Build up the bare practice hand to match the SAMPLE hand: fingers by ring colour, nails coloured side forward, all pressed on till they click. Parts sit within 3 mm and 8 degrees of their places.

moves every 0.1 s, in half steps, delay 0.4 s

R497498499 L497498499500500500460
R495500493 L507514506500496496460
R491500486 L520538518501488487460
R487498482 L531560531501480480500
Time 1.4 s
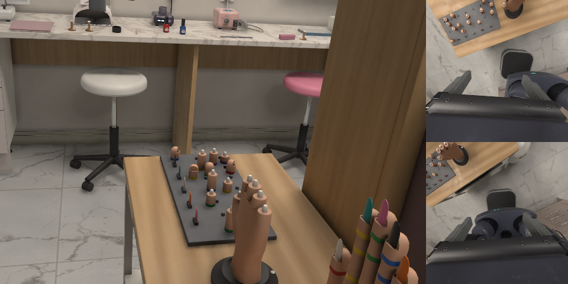C524 R459511355500600500484500401110e413474295 L469525424500600500484500401110e392476431

R485498478 L537570537502476476500
R485500476 L541578542502474471460
R484500474 L542578544502474471460
R484498474 L545580545502474471461
R485498476 L544578543502474471500
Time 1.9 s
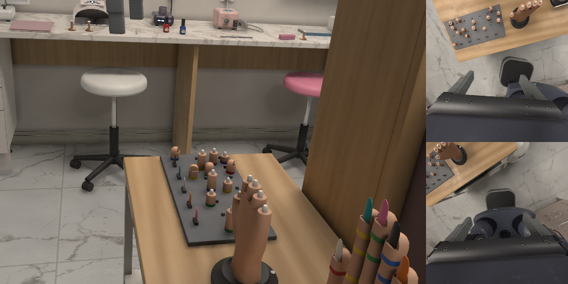C524 R457511351500600500484500401110e411474292 L476537431512599502498502400084e390476430

R485500478 L536568538501476474500
R489498483 L526552529501482480500
R494498489 L515530518501490487500
R496498495 L507510506
L500500500
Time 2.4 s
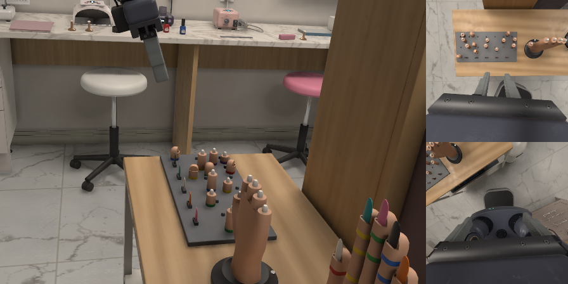C524 R453512344500600500484500401110e405473287 L488559443536593509523501403031e394475429

L497498499500500500500
R497500499 L497498499
hold
hold
R495498498
L497496499
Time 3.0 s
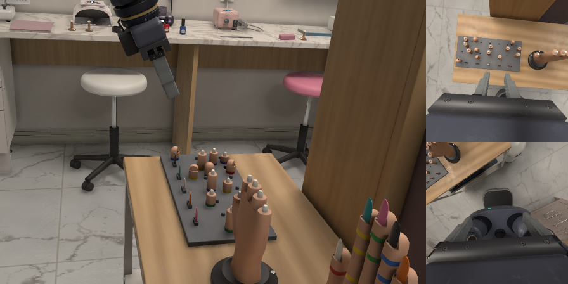C524 R453511344500600500484500401110e404473286 L489562445539591511526500403031e396475429

hold
hold
L501502502
L510512522500502504500
L522522547498506511500
L530538563496508517500
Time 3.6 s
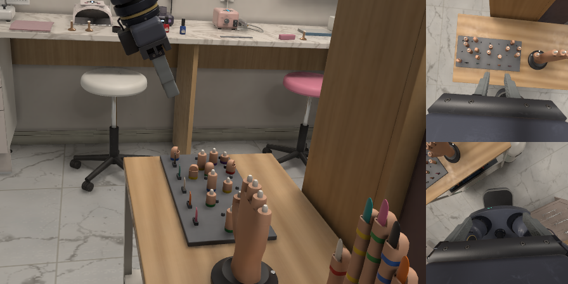C524 R452511343500600500484500401110e404473286 L489562445539591511526500403031e396475429

L536550572496510518500
L535556575496510518500
L535560575498510518500
L532562573498510518500
L531562570498510518500
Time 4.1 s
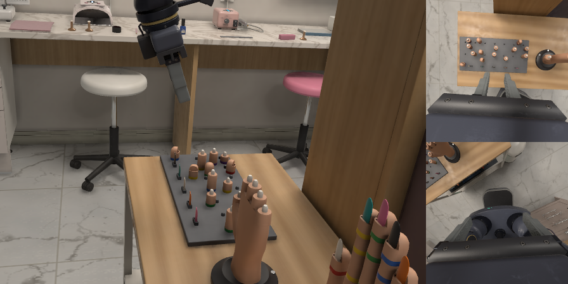C524 R452511343500600500484500401110e404473286 L496570458529595506520500402031e413476432

L532562567498510518500
L531564565500508517500
L526564558499508515500
L521558550499508515500
L513550536502506510500
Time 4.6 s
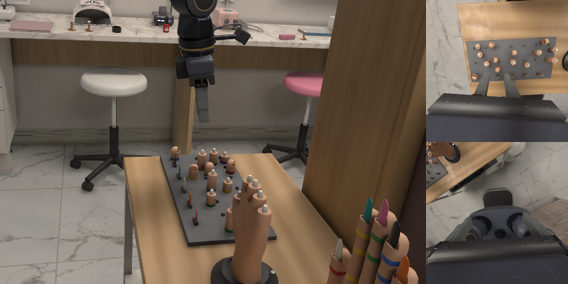C524 R452511344500600500484500401110e404473286 L506589480510599501510500400031e441489441

L506538517502504506500
L500518504
R497500497 L498504501
hold
L499498498
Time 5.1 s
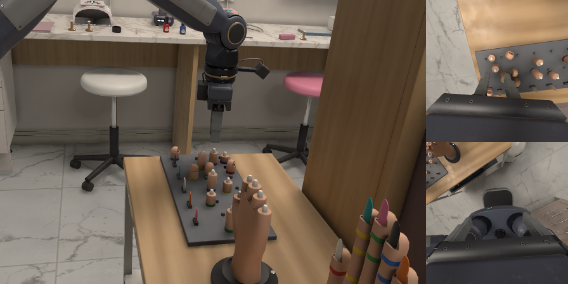C524 R452511344500600500484500401110e404473286 L511602490500600500505500400031e456505448

L499500498
L499514498
L500528500
L500532500
L497528499
L497524499
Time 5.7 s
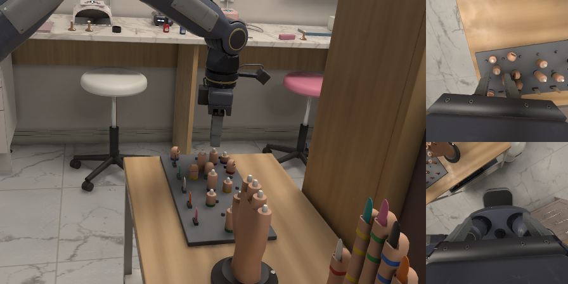C524 R452511343500600500484500401110e404473286 L511604490500600500504500400031e457507448

L497518499
L499512498
L499506498
hold
hold
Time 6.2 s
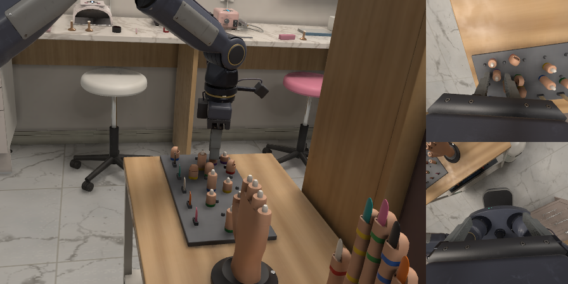C524 R452511343500600500484500401110e404473286 L511612490500600500504500400031e459511450

L497498499499500498469
hold
hold
hold
hold
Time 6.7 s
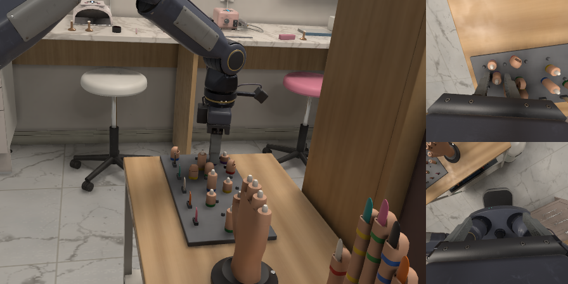C524 R452511343500600500484500401110e404473286 L511614490500600500504500400031e459511450

hold
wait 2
L498464494500502500500
L501434485500508500500
L505426456500520500500
L508438424501530502500
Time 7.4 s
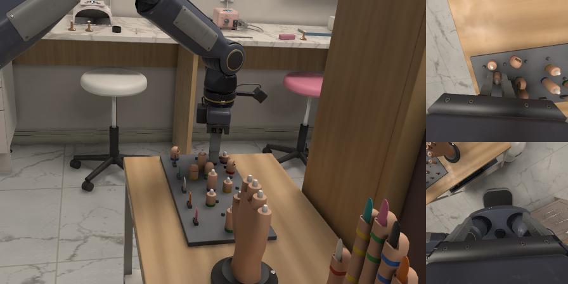C524 R452511343500600500484500401110e404473286 L511614490501600500504500400017e459511450

L512442408501536502500
L514446401500538500500
L514452401500538500500
L512454401500538500500
L513456399498538501500
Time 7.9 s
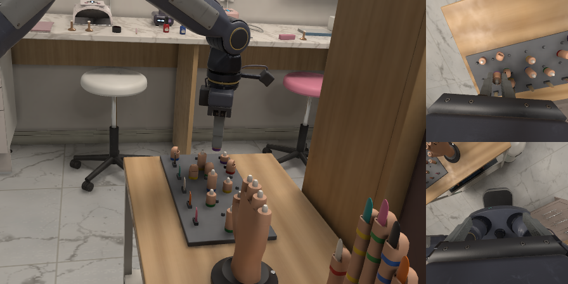C524 R452511343500600500484500401110e404473286 L513599479500600500487500401017e454499442

L514456396498538501500
L514458396500538500500
L513458399500538500500
L513460397500538500500
L514462394500538500500
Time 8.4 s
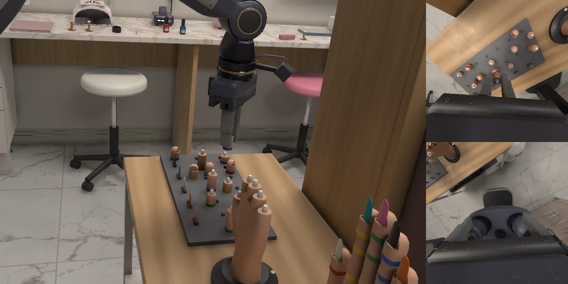C524 R452511343500600500484500401110e404473286 L517586451500600500453500412017e449490434

L515464398500538500500
L514464396500538500500
L514466394500538500500
L514470394500538500500
L514476401500536500500
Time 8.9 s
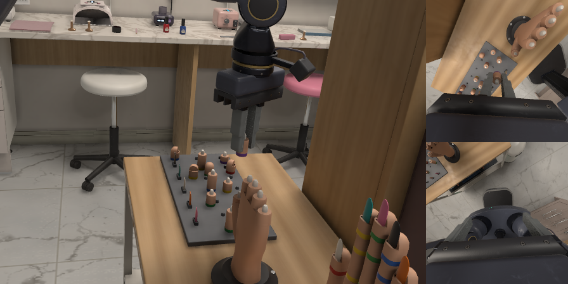C524 R452511343500600500484500401110e404473286 L522576424500600500424500434017e449487426

L512484412500530500500
L506502438500522500500
L503518463500514500500
L501516485
L498506494497502499500
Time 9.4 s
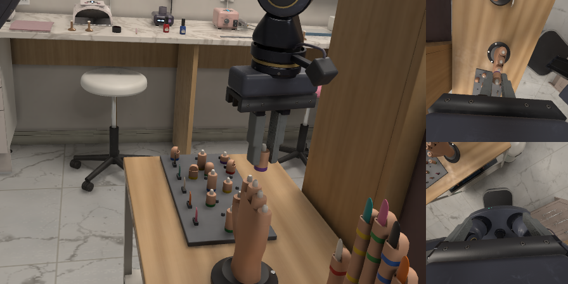C524 R452512343500600500484500401110e404473286 L526568396500600501407500464017e455489417

L498498501
hold
L498500501
L498512501
L498522501502500499500
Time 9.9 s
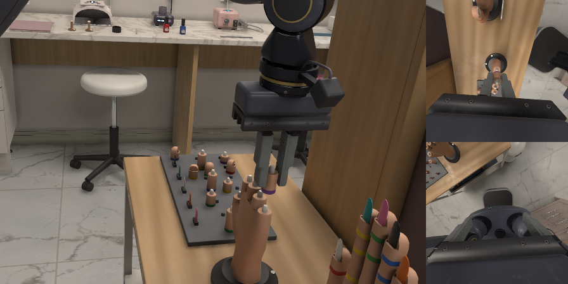C524 R452511343500600500484500401110e404473286 L527571389500600500404500473017e457490416

L498524501
L498522501
L498518501
L497516499
L497514499
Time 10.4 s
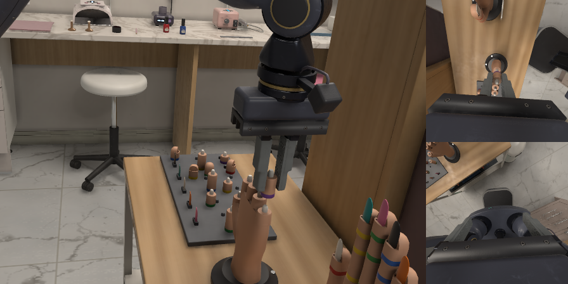C524 R452511343500600500484500401110e404473286 L528575389500600500404500473017e458491415

L498516501
L498518501
L498524501
hold
hold
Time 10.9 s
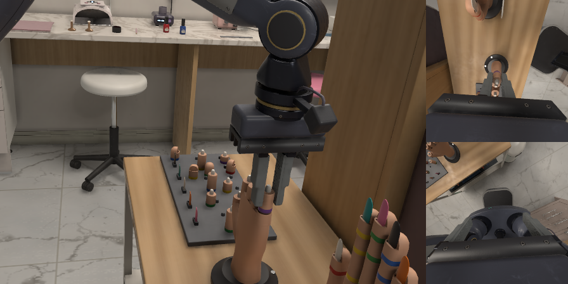C524 R452511343500600500484500401110e404473286 L527579389500600500404500473017e459492415

L498514501
L498506501
L498500501
L498496501
L498494501
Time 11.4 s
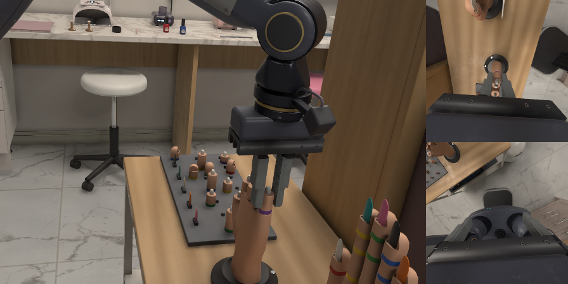C524 R452512343500600500484500401110e404473286 L527579389501600500404501473017e459492415

hold
hold
L497498499500500500500
hold
hold
hold
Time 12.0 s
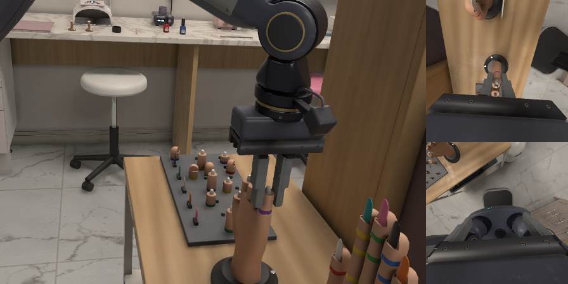C524 R452511343500600500484500401110e404473286 L527579389500600500404500473017e459492415

L497498499500500500510
L497498499500500500509
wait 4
L498488501500500500505
L499460503
L495444515500496500500
L487464545503488501500
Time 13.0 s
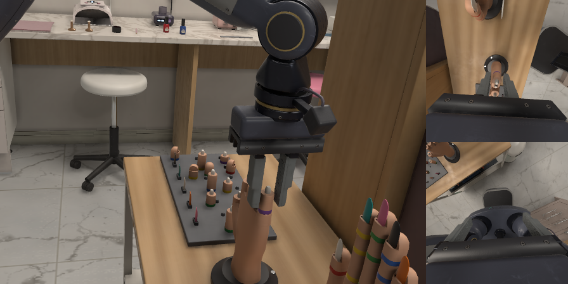C524 R452511343500600500484500401110e404473286 L527579389500600500404500473026e459491415

L481492575503480501500
L479514591500476500500
L477524598500474500500
L474530602500474500500
L473534600500474500500
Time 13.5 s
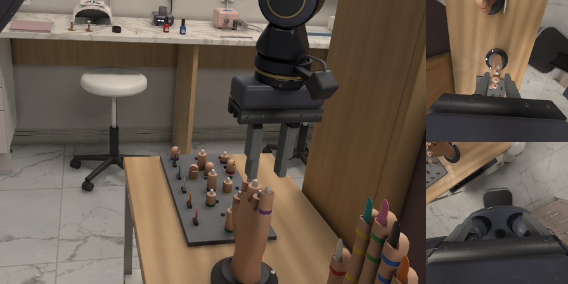C524 R452511343500600500484500401110e404473286 L525571398500600501406500465031e454488419

L476536596500474500500
L476538596500474500500
L476542596500474500500
L476544596500474500500
L477546592502476499500
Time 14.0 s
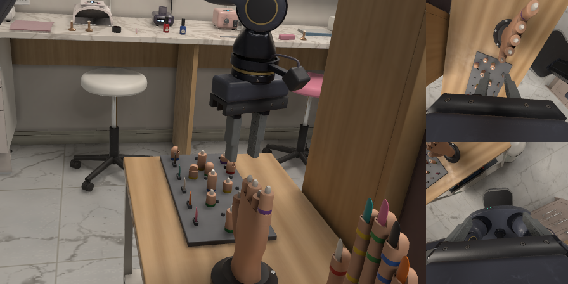C524 R452511343500600500484500401110e404473286 L519580425500600500418500443031e448487428

L477548588502476499500
L479548581500476500500
L483548564500480500500
L490546540502486499500
L495534515502492499500
